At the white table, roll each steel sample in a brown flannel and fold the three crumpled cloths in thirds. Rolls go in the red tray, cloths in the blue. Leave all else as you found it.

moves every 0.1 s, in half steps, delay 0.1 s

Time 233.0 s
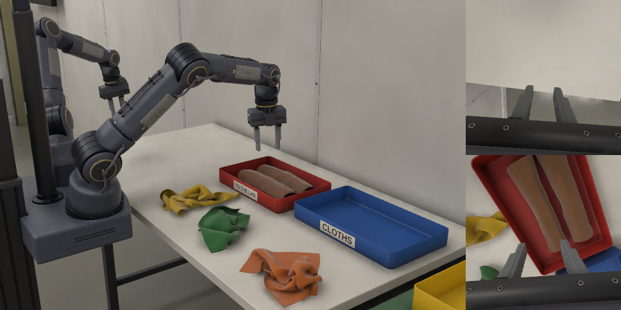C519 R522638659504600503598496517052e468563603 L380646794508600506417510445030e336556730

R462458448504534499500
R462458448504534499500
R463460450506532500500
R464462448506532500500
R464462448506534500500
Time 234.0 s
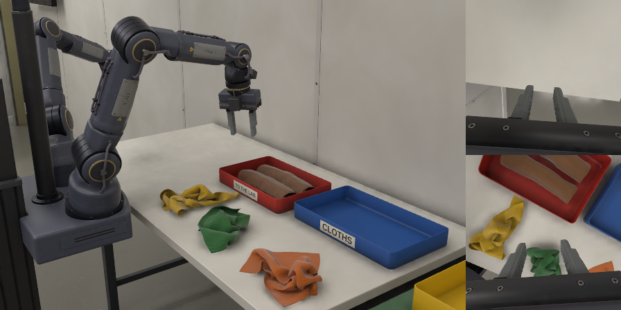C519 R503619633509599509591495458052e440544579 L380646794508600506417510445030e336556730

R466468450506534500500
R467472451506532500500
R467472451506532500500
R469472453507532499500
R469474453506532497500
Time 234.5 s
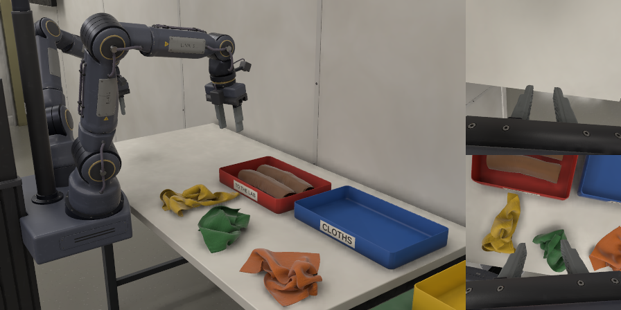C519 R495611621513599511574498432052e425541570 L380646794508600506417510445030e336556730

R469476453504534499500
R471480456504532502500
R482488470503520500500
hold
R499500499500500500500
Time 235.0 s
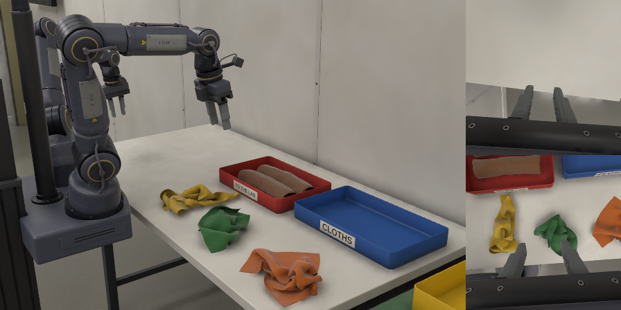C519 R488606611517598511555500417052e412541564 L380646794508600506417510445030e336556730

R500500500
R497500500500496500488
R494512508499484501500
R488526520496472501500
R487532527496466501500
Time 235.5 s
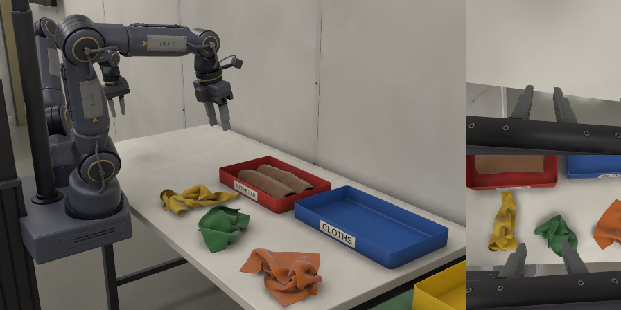C519 R488608612515598511561500421051e412541564 L380646794508600506417510445030e336556730

R485532528494464500500
R487532527496464501500
R487534527496464501500
R485532525496464501500
R485532525496464501500
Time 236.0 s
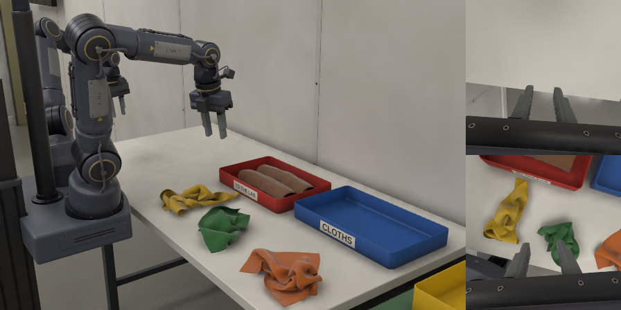C519 R484617620511599511583497445040e418541566 L380646794508600506417510445030e336556730

R485532525496464501500
R487534527496464501500
R487532527497464500500
R487532527497466500500
R485532525496466501500
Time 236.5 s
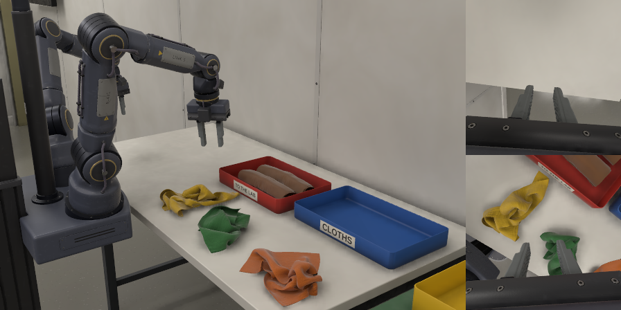C519 R481626627506599510597496475040e424541570 L380646794508600506417510445030e336556730

R485532525494464500500
R487532524494464500500
R485532525496464501500
R487532527496464501500
R487534527496464501500
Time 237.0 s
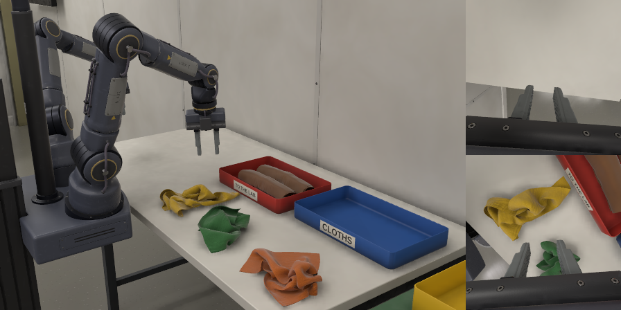C519 R478634635503600506600497507040e431542575 L380646794508600506417510445030e336556730

R488532525496466501500
R487532524496466501500
R487532524496464501500
R488532525496464501500
R488532525496464501500e538514525
